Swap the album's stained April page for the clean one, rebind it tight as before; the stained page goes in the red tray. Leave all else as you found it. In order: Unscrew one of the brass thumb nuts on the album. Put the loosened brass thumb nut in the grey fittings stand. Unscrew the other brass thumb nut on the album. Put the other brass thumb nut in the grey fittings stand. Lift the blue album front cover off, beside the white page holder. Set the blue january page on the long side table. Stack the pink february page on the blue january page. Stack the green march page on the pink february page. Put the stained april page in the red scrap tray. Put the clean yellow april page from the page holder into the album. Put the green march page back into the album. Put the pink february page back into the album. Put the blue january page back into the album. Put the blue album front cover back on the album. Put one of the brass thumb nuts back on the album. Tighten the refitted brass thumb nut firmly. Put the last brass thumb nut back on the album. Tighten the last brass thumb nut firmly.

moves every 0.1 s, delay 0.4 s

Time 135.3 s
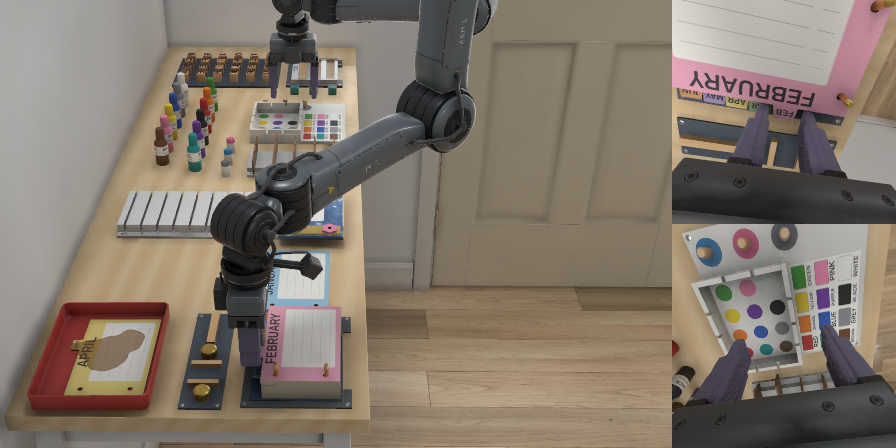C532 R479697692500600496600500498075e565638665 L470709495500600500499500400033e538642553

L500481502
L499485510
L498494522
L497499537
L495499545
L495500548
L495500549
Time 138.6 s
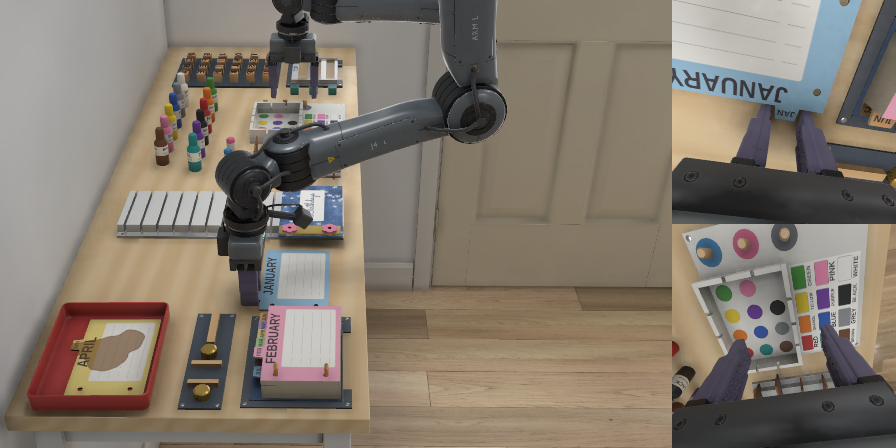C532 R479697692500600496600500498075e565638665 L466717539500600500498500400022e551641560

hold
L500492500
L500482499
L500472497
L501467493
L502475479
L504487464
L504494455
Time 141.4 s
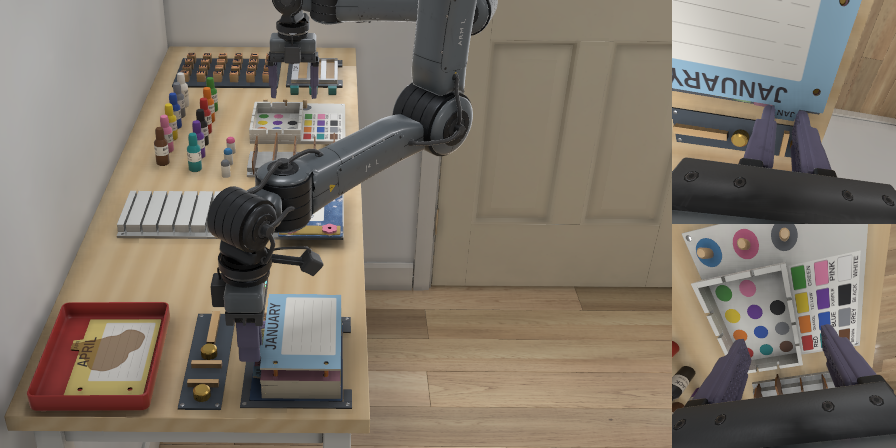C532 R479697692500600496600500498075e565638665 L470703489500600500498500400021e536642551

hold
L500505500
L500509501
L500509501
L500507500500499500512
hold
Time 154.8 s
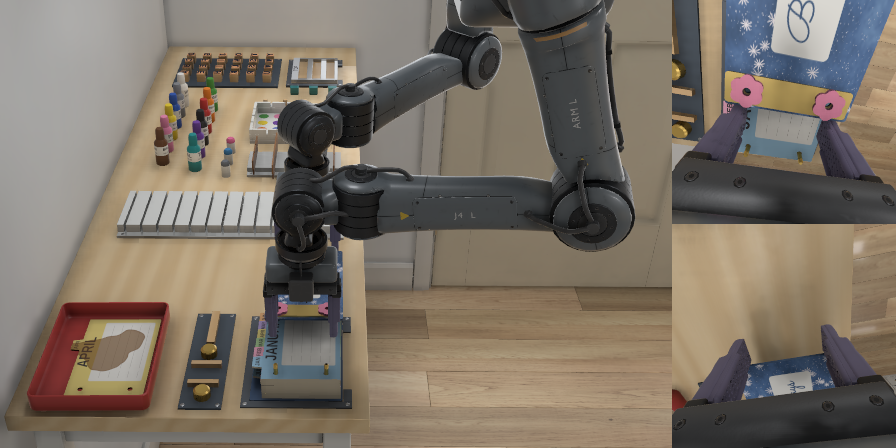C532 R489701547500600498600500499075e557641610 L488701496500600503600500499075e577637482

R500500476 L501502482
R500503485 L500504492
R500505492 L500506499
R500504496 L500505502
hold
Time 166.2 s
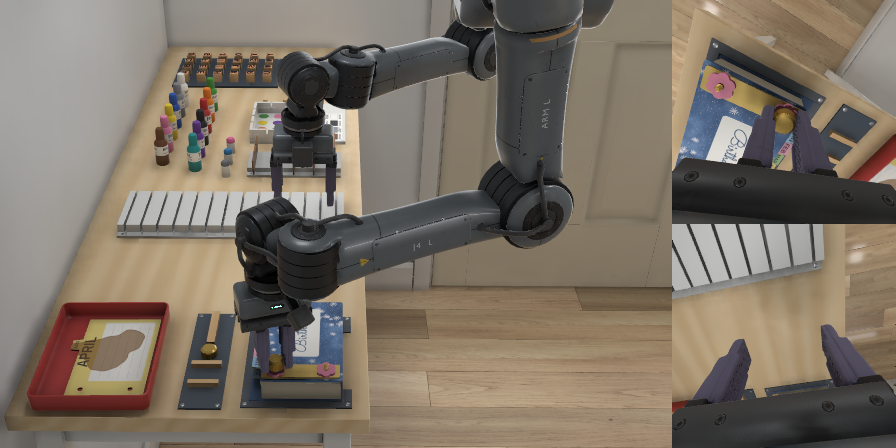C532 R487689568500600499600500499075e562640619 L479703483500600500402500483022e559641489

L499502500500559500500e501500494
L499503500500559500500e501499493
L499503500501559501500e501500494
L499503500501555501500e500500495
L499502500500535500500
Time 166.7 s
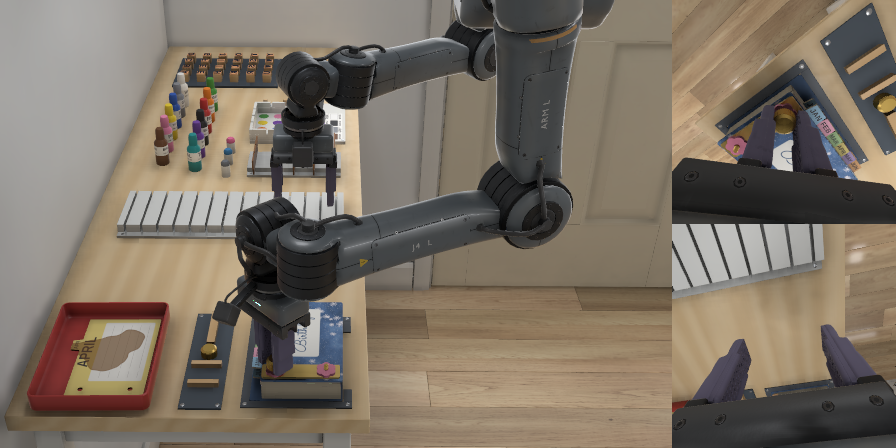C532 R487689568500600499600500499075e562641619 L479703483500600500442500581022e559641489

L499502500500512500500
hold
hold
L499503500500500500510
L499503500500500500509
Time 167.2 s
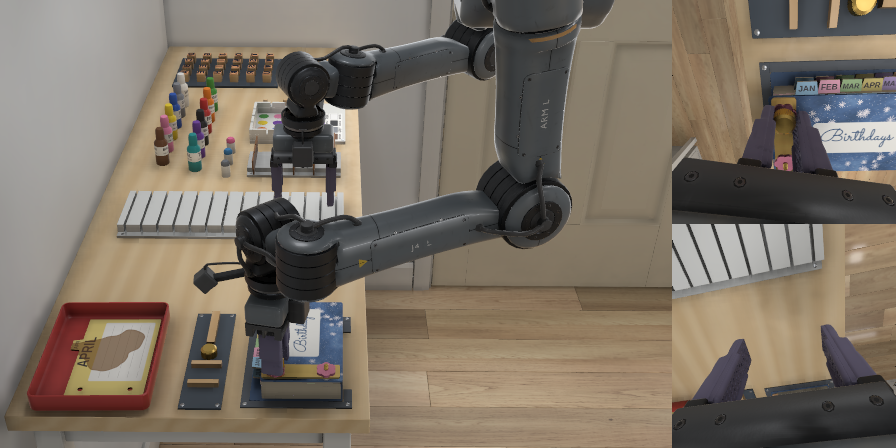C532 R487689568500600500600500499075e562640619 L479703483500600500524500597022e558641489

hold
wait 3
L501499500500487500500
L500499500500463500500
L500500500500447500500
L500500500500442500500
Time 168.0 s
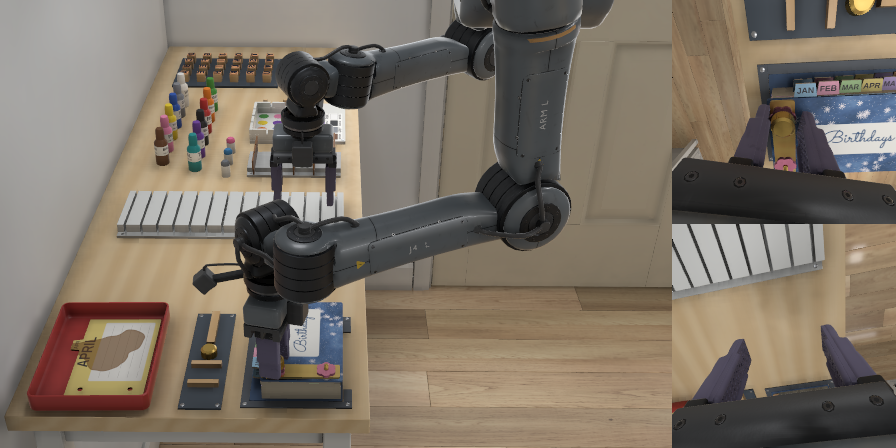C532 R487689568500600500600500499075e562640619 L479704483500600500524500597031e558641488

L500500500500442500500
L500500500499442500500
L500500500499442500500
L500500500500442500500
L500500500500442500500
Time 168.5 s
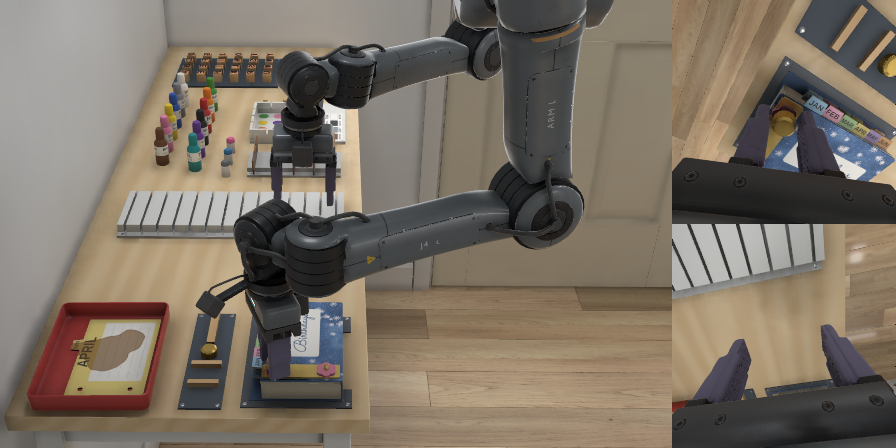C532 R487689568500600500600500499075e562640619 L479704483500600501455500589031e563641488

L500499500500442500500
L500500499499441500500
L500500500499442500500
L500500500500442500500
L500500500500442500500
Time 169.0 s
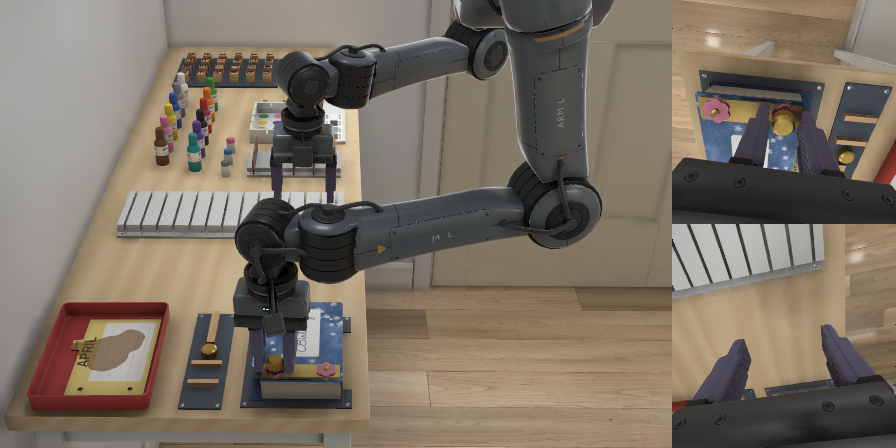C532 R487689568500600500600500499075e562640619 L479704483500600501400500498031e568640487

L500500500500442500500
L500500499500442500500
L500500500500442500500
L500500500500442500500
L500500500500442500500
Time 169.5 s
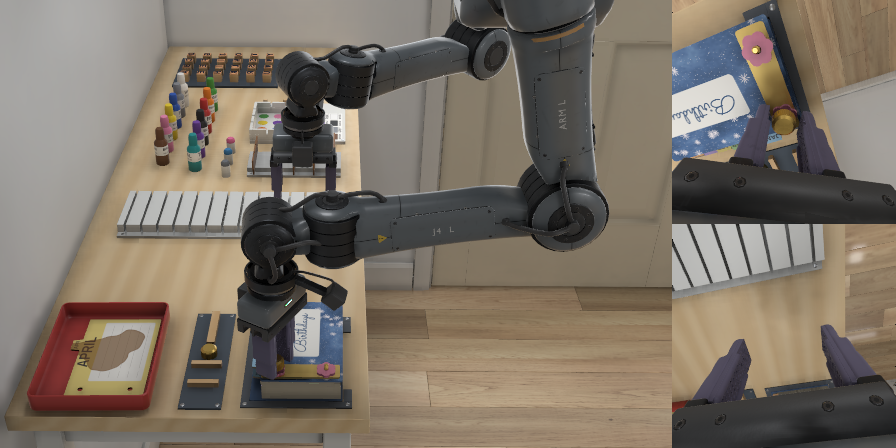C532 R487689568500600500600500499075e562640619 L479704483500600500459500409031e569639485

L500500500500442499500e487502495
L500500500500442499500
L499500500500442500500
L500500500500442500500
L500500500500442500500
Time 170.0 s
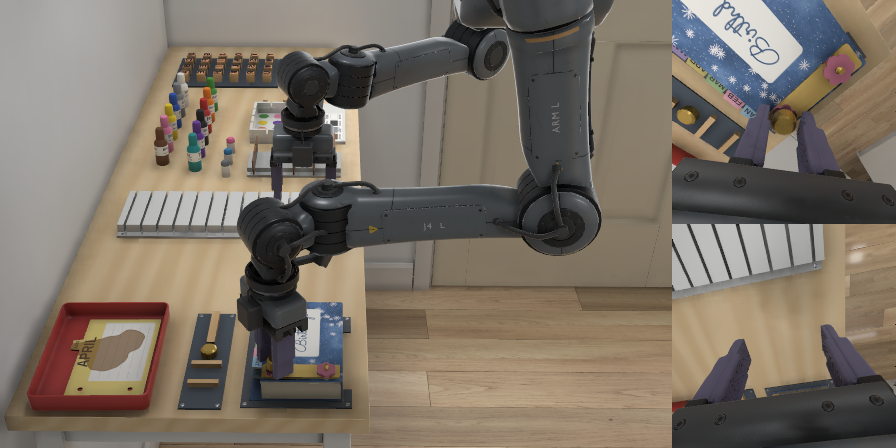C532 R487689568500600500600500499075e562640619 L479704483499600500564500424031e567640483

L500500500500442500500e492501496
L500500500500442499500e497501496
L501500499500442499500e499500497
L500500499500442500500e500499500
L500500500500442500500e501500500
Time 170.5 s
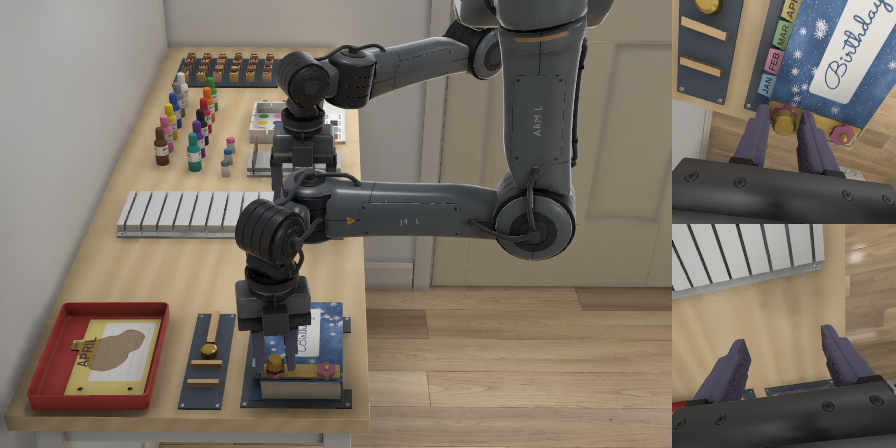C532 R487689568500600500600500499075e562640619 L479703483499600500597500525031e560641482

L500500501500442500500e501500499
L500500500500442500500e498500499
L500500500500441500500e496500499
L499499500500455500469
L500500500500479500500
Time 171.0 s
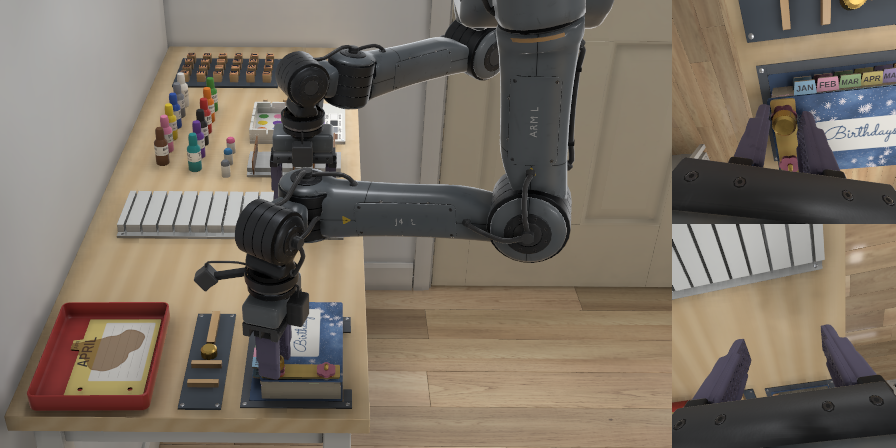C532 R487689568500600500600500499075e562640619 L479703483500600500520500598031e559641482

L500500500
hold
hold
hold
hold
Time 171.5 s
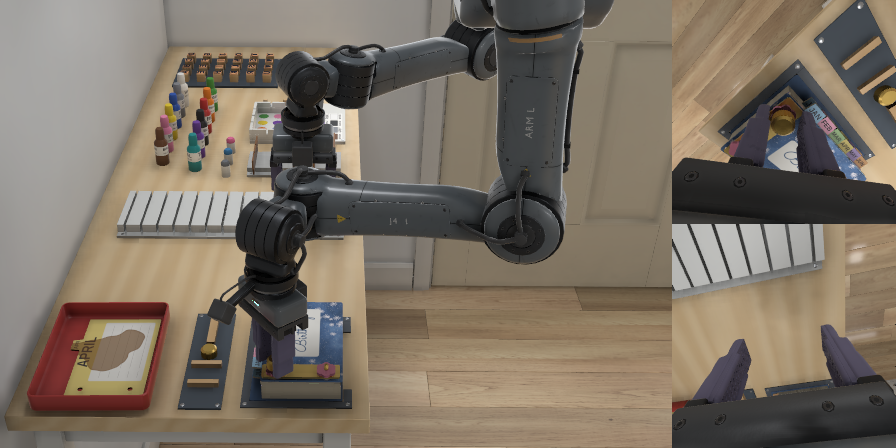C532 R487689568500600499600500499075e562640619 L479703483499600500439500579031e557641481

hold
L500500500500513500500
L500500500500537500500
L500500500500553500500
L500500500500558500500
L500500500500559500500
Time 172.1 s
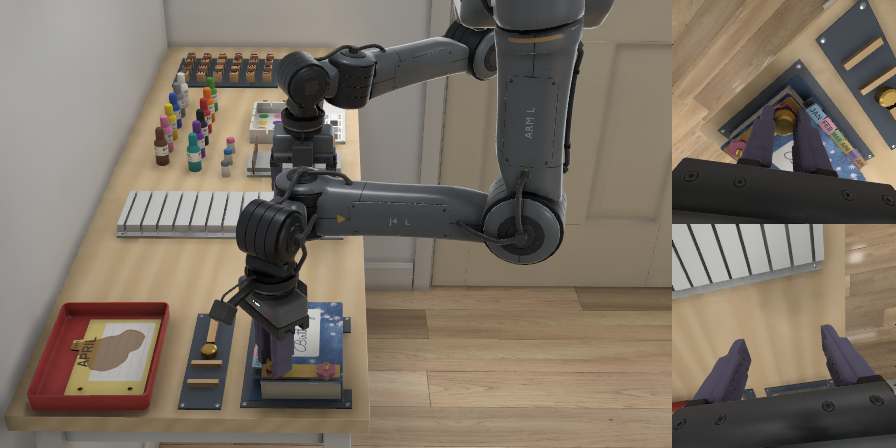C532 R487689568500600500600500499075e562640619 L479703483500600500439500579023e557641481

L500500500500558500500
L500500500500558500500
L500500500500558500500
L500500499500558500500
L500500499500558500500
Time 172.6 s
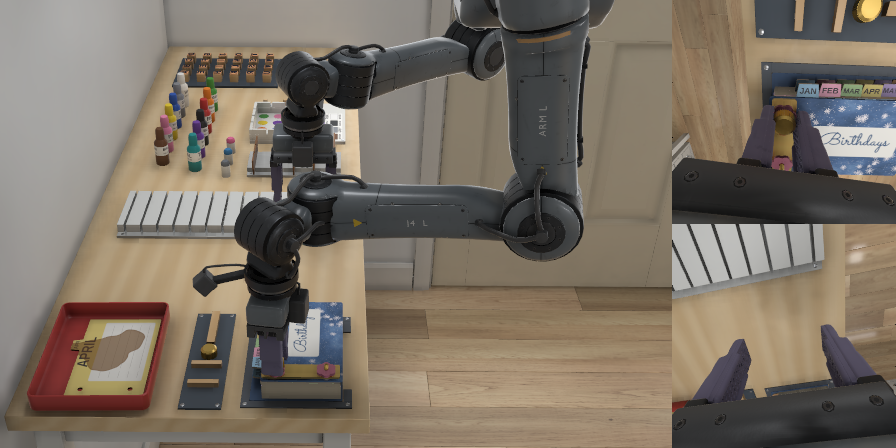C532 R487689568500600500600500499075e562640619 L479703483500600500528500596023e563641482

L499500499500558500500
L499500499500558500500
L499500499500558501500
L499500499500558501500
L499500499500558500500
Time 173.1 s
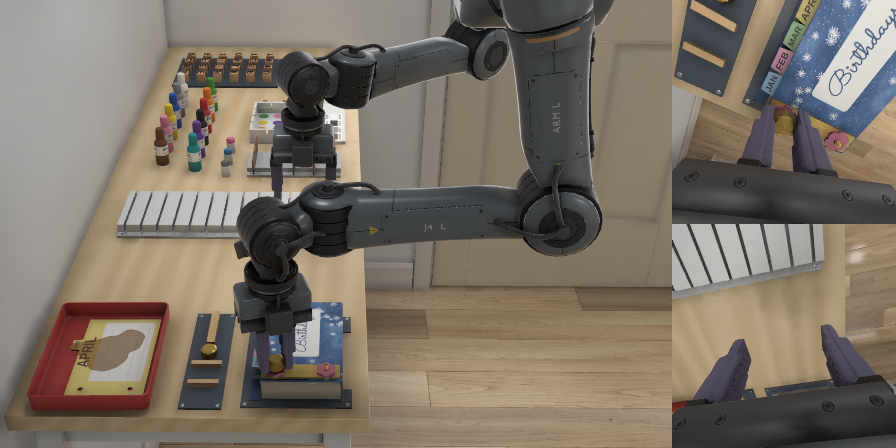C532 R487689568500600500600500499075e562640619 L479703483500600500599500517023e568640483

L499500499500558500500
L499500500500558501500
L499500500500558501500
L499500500500558500500e490502505
L499500500500558500500
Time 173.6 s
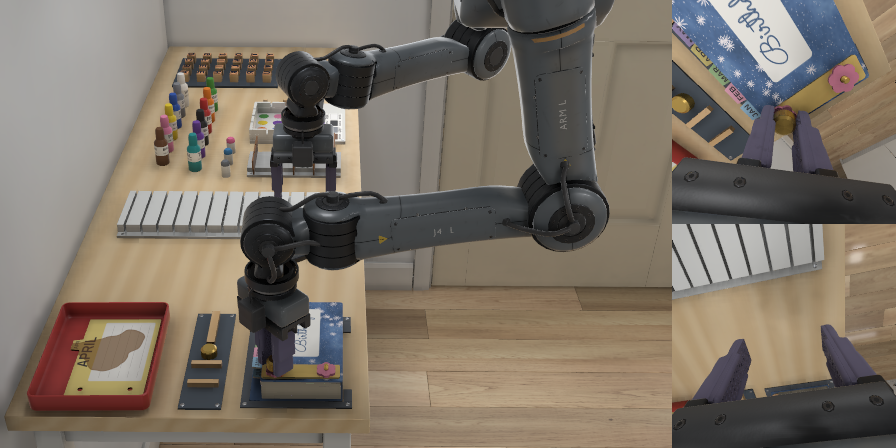C532 R487689568500600500600500499075e562640619 L479703483500600500558500418023e569640485

L499500500500558500500
L499500500500558500500
L499500500500558500500
L499500500500558500500
L499500500500558500500
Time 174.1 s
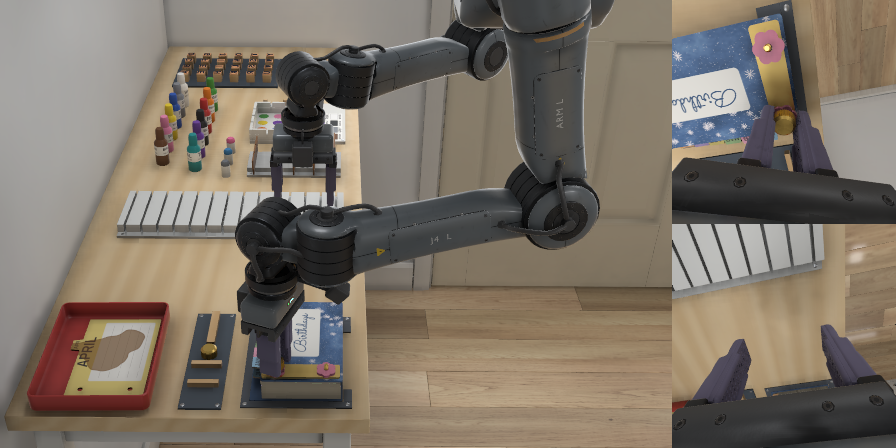C532 R487689568500600500600500499075e562640619 L479703483500600500451500413023e566640487

L499500500500558500500e493500499
L499500500500558500500e499500499
L499500500500559500500e500500499
L499500500500558500500e500500500
L500500500500558500500e500500499
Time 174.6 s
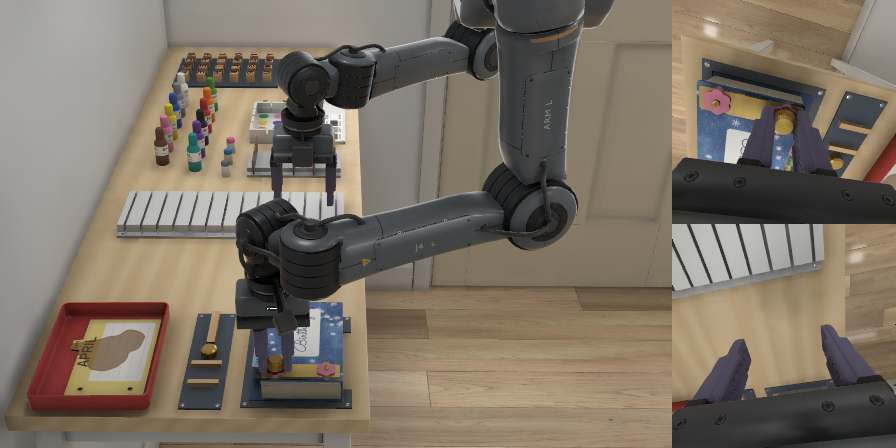C532 R487689568500600500600500499075e562640619 L479704483500600500400500506023e559641488

L500500500500559500500e500500500
L500500500500559500500e499500500
L500500499500545500500
L500500499500521500500e500500500
L500500499500505500500
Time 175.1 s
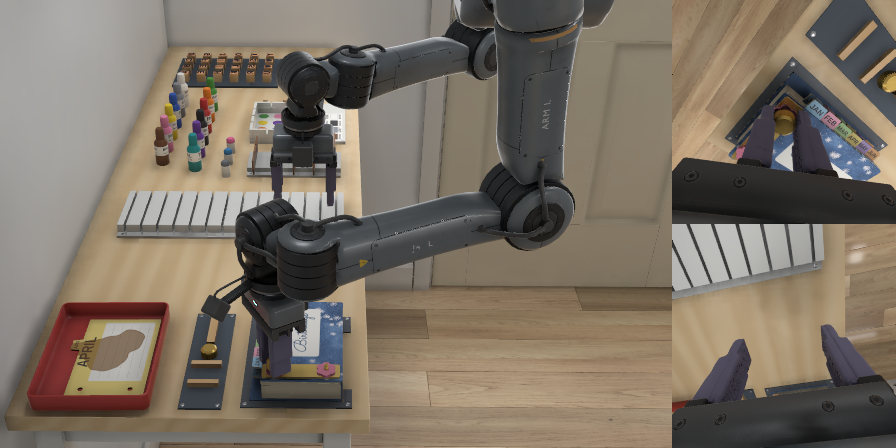C532 R487689568500600500600500499075e562640619 L479704483500600500461500592023e559641488

hold
hold
L499500500500500500510
L499500500500500500508
hold
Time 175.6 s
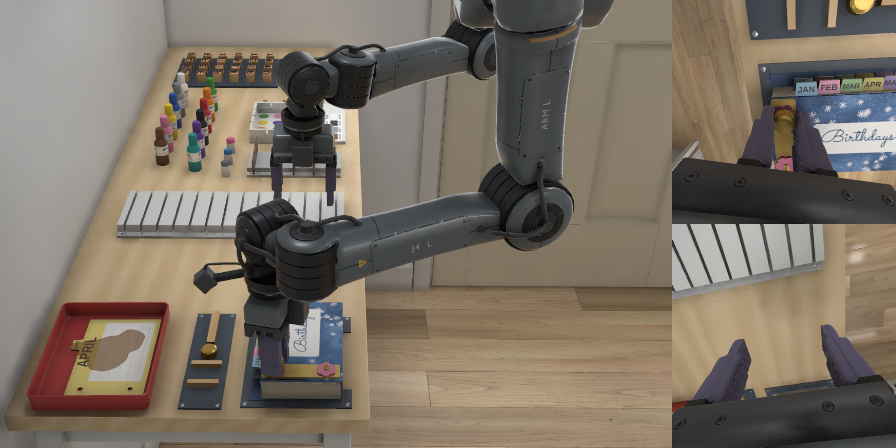C532 R487689568500600500600500499075e562640619 L479704483500600500525500597023e559641488

hold
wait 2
L501500500500490500500
L501500500500468500500
L500500500500449500500
L500500500500442500500
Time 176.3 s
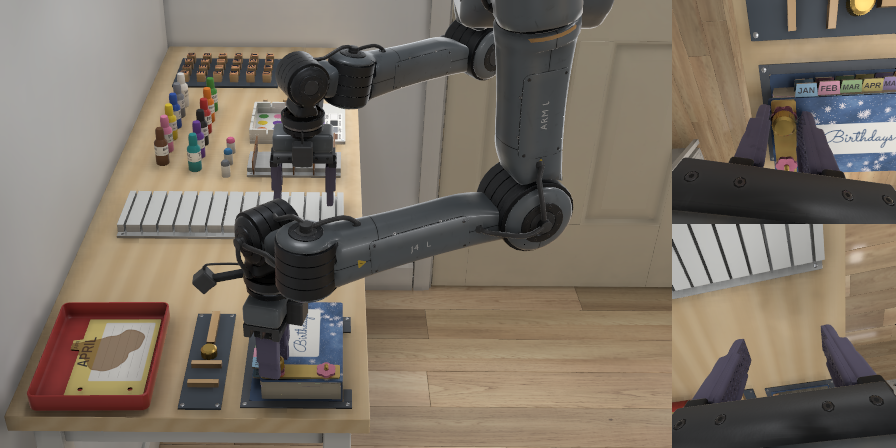C532 R487689568500600500600500499075e562640619 L479704483500600500525500597031e558641488

L500500500500442500500
L500500500500442500500
L500500500500442500500
L500500500499442500500
L500500500499442500500
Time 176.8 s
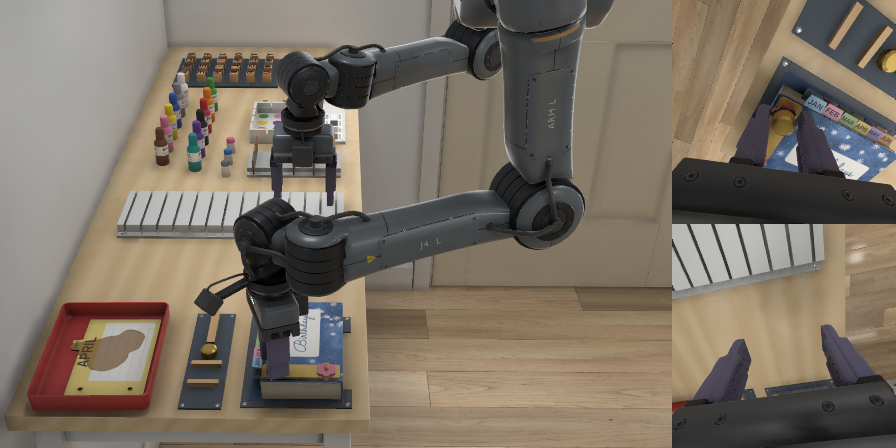C532 R487689568500600500600500499075e562640619 L479704483500600500459500591031e563641488

L500500500500442500500
L500500500500442500500
L500500500500442500500
L500500499500442500500
L500500500500442500500
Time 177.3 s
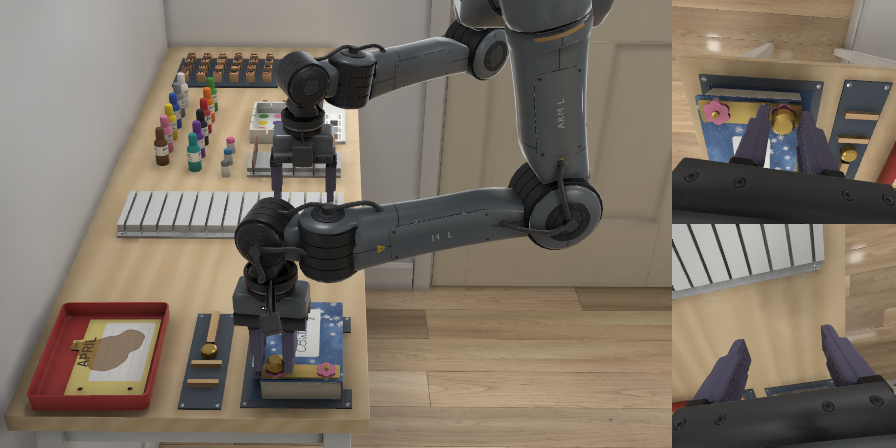C532 R487689568500600500600500499075e562640619 L479704483500600500400500502031e568640487

L500500501500442500500
L500500500500442499500
L500500499500442499500
L499500500499442500500
L500500500499442500500
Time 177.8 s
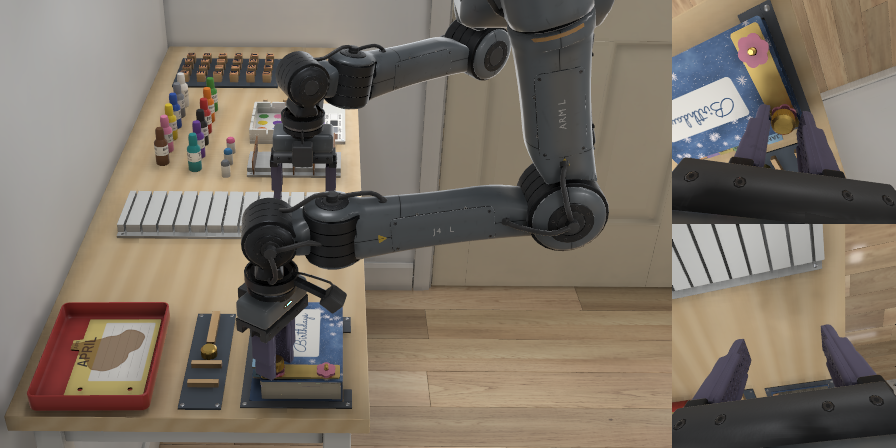C532 R487689568500600500600500499075e562640619 L479704483500600501455500411031e569639485

L500500500500442500500
L500500500501442500500
R500500500 L500500500500442500500e485502498
L500500500500442499500
L500500500500442499500
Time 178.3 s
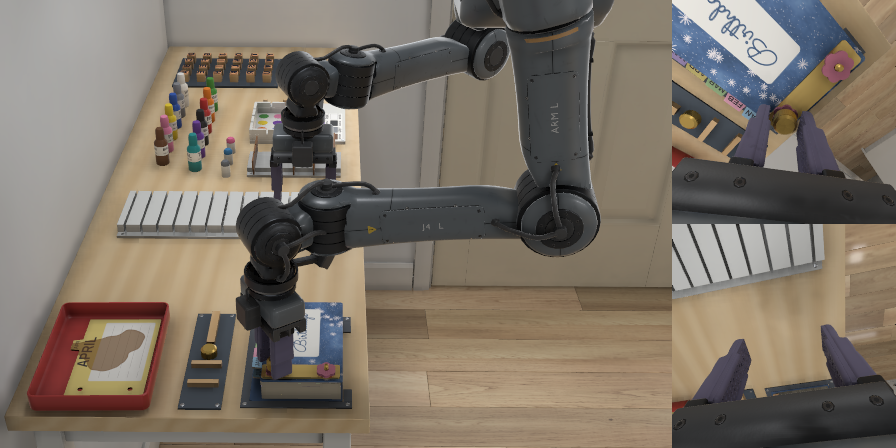C532 R487689568500600500600500499075e562640619 L479704483500600500560500420031e567640483

L500500500500442500500e493501497
L500500500500442500500e499501498
L501500499500442499500e500500498
L500500500500441499500e500499499
L500500500500441500500e500500500
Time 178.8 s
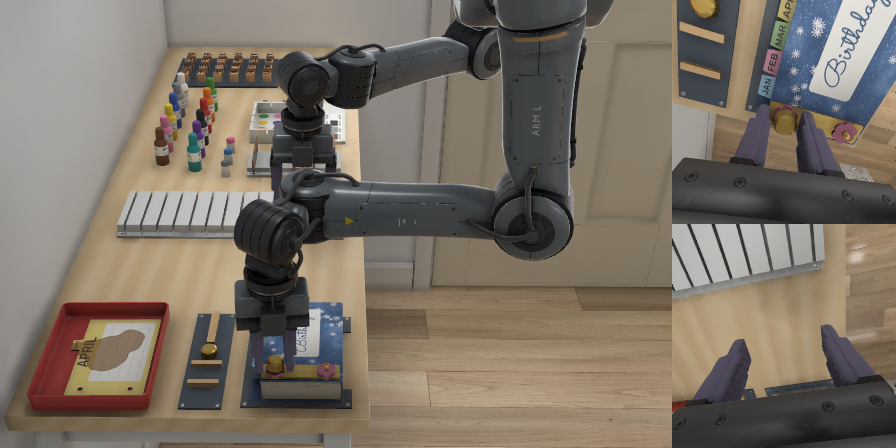C532 R487689568500600500600500499075e562640619 L479704483500600500598500520031e559641482

L500500500500442500500e500500500
L500500500500442500500e499500500
L500500500500441500500e497500500
L500500501500451500469
L500500500500474500500
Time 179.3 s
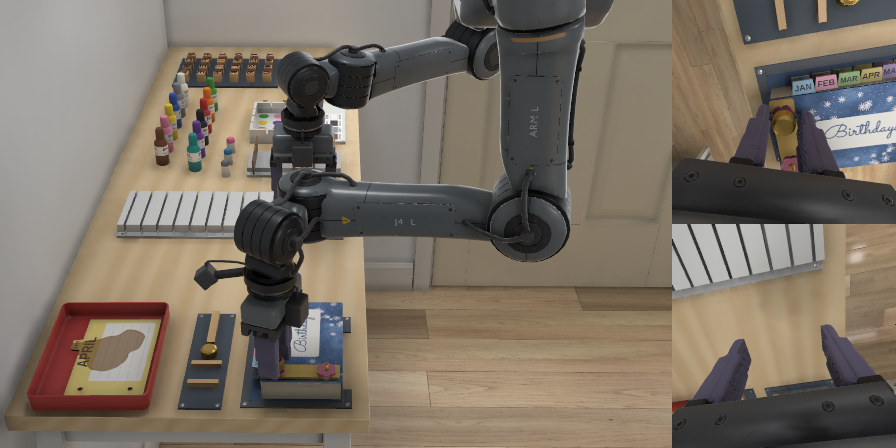C532 R487689568500600500600500499075e562640619 L479704483500600500524500597031e559641482

hold
hold
hold
hold
L499500500500510500500
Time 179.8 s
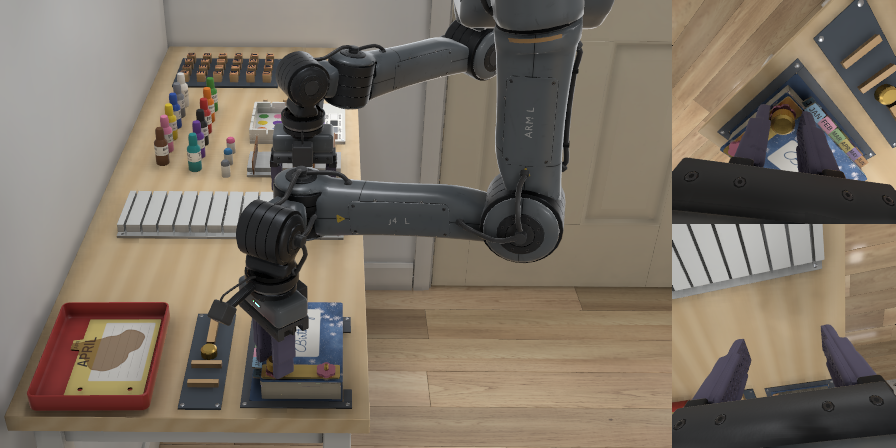C532 R487689568500600500600500499075e562641619 L479704483499600500439499579026e557642482

L499500500500532500500
L500500500500551500500
L500500500500557500500
L500500500500558500500
L500500500499558500500
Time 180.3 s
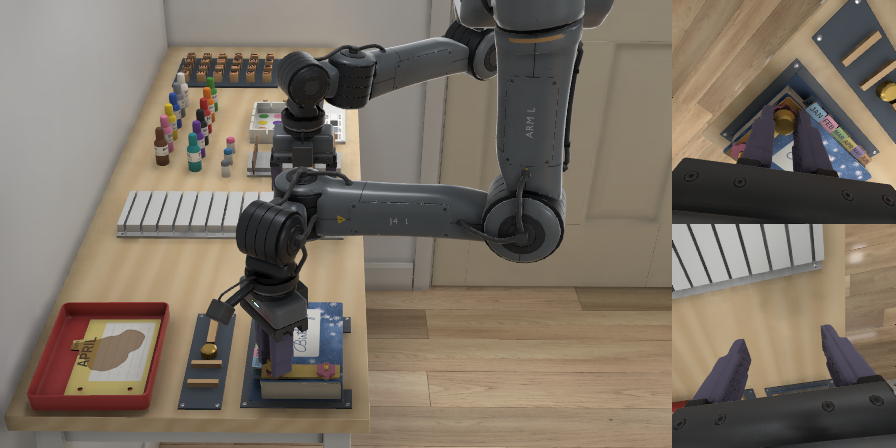C532 R487689568500600500600500499075e562641619 L479704483500600501449499586023e557641482

L500500500500558501500
L500500500500558501500
L500500500500558500500
L499500500500558500500
L499500500500558500500
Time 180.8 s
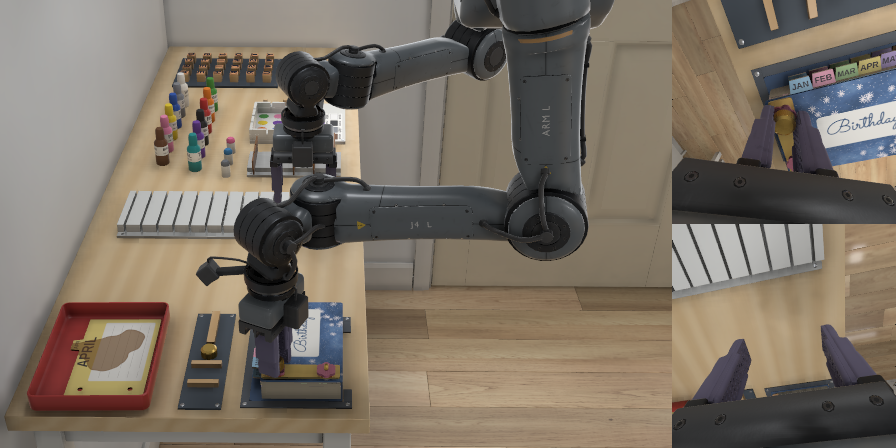C532 R487689568500600500600500499075e562641619 L479704483500600500554500584023e564641482

L499500500500558500500
L499500500500558501500
L499500500500558501500
L499500500500558500500
L499500500500559500500
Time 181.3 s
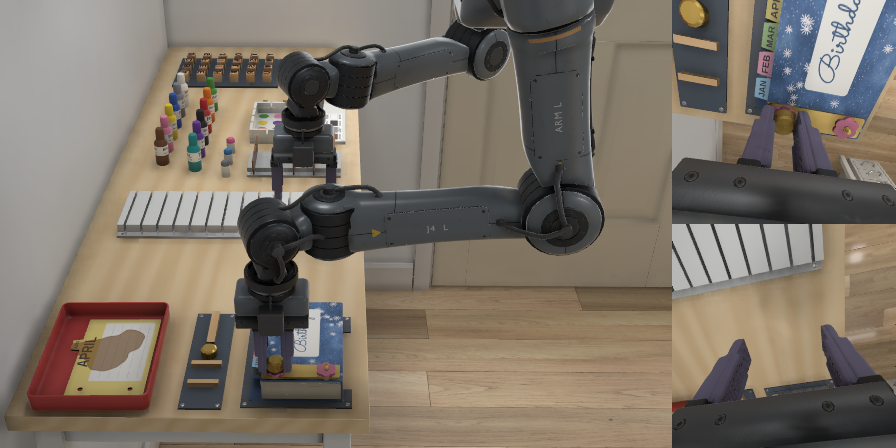C532 R487689568500600500600500499075e562641619 L479704483500600500599500488023e568640484

L499500500500558501500
L499500500500558501500
L499500500500558500500e490501505
L499500500500558500500
L499500500500558500500
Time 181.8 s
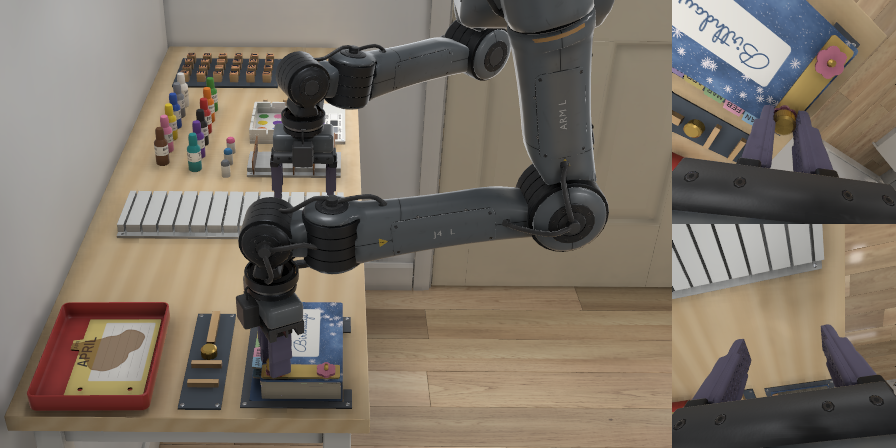C532 R487689568500600500600500499075e562641619 L479704483500600500532500405023e569640485

L499500500500558500500
L499500500500558500500
L499500500500558500500
L499500500500558500500
L499500500500558500500e492501501
